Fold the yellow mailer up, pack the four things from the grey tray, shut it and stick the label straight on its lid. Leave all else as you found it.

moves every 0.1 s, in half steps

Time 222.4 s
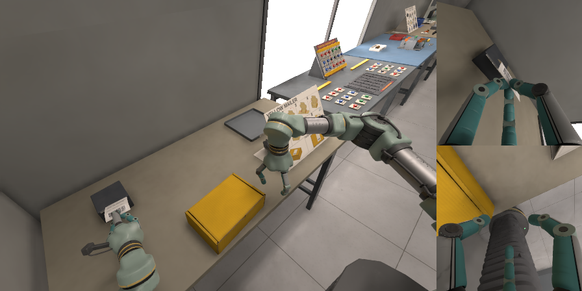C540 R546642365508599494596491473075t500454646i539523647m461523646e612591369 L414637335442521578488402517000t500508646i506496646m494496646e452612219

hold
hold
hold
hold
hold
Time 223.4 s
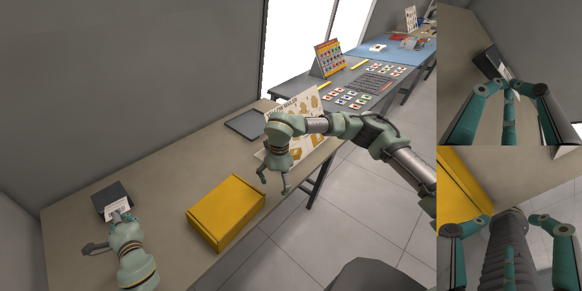C540 R547641364508600494596491473075t500454646i539523647m461523646e612591369 L414636334441521578488402517000t500508646i506496646m494496646e452612218

R497498509i499499500m501499500 L544498507500496500500
R491498520t500504499i494497499m505497499 L585498514500494500500
R486498527t500503500i497498500m503498500 L623498520500492500500
R487498531t500505500i496498500m504498500 L635498522500490500500
R485498531t500504501i496498501m504498501 L637498522500490500500
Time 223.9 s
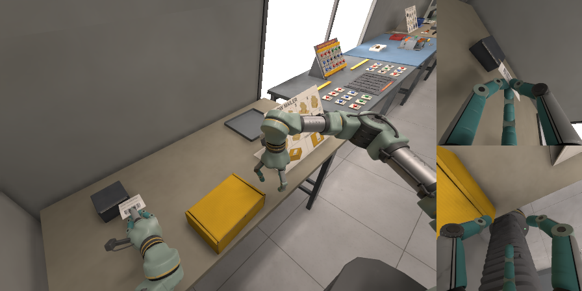C540 R545641368508599494596491473067t500458646i536521646m464521646e610590369 L429636336439521576487402516000t500508646i506496646m494496646e453615222

R485498531t500504500i496498500 L639500521500490500500
R483496531t500504500i496497500m504498500 L637496520500492500500
R485496531t500505500i495497500m504497500 L635498520500492500500
R485496531m505497500 L635496520500492500500e540542593
R485498529t500504500i495498500 L635498520
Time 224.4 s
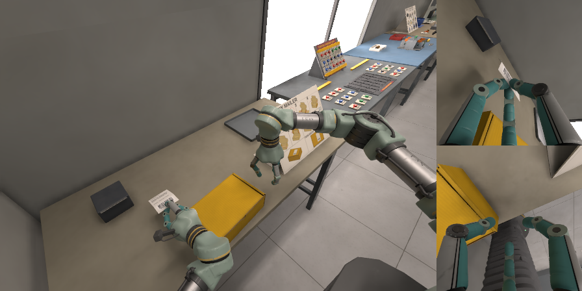C540 R541641374508599494596491473054t500465646i530517647m470517647e606589368 L456636341434521572486402516000t500508646i506496646m494496646e458623238

R485498529t500505500i496498500m504498500 L635498520500494502500
R485498529i495497500m505497500 L635498520
R483498529t500504500 L635498520
R483498529t500505500i495497500m505497500 L635498520
R485498529m505497500 L635498518
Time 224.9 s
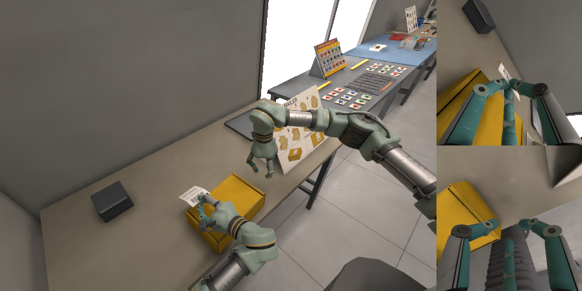C540 R538641381508600494596491473040t500471646i524514647m476514647e601588366 L482637346433521571486402515000t500508646i506496646m494496646e471635257

R485496529t500504500i495497500m505497500 L635498518
R485496529t500504500m504498500 L635498518e611556579
R484496527t500504500 L629498517e609546571
R489496518t500501500i498499499m502499499 L593498513
Rt500504498i493496497m507496497 L552498506
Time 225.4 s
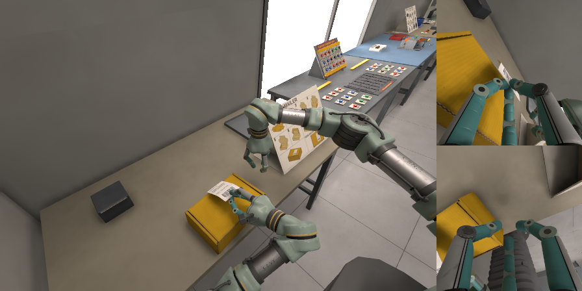C540 R535641386508600494596491473029t500477646i519511647m481511647e596587365 L506637350432521571486402515000t500508646i506496646m494496646e492646272

Rt500501499i498499499m502499499
Rt500504499i495497498m505497498
Rt500506498i494496497m506496497
R500498498t500507498i492495496m508495496
Rt500498502i505503503m495503503
